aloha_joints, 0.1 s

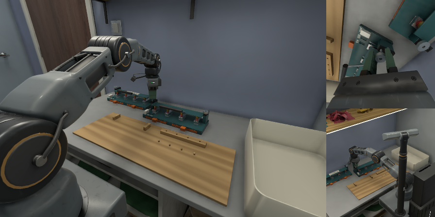R joints -11 61 44 0 75 -116, 673 120 106, 0 0 -100, 80 60 0, 24. Torso joints 439. Base. Camera 11 -287 377, 81 42 -41, 46 -89 1
[-0.193, 1.059, 0.768, 0.002, 1.315, -2.024, 0.26, 0.439, 0.000, 0.000, 0.000]

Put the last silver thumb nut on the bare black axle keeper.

[-0.195, 1.066, 0.764, 0.002, 1.313, -2.022, 0.20, 0.439, 0.000, 0.000, 0.000]
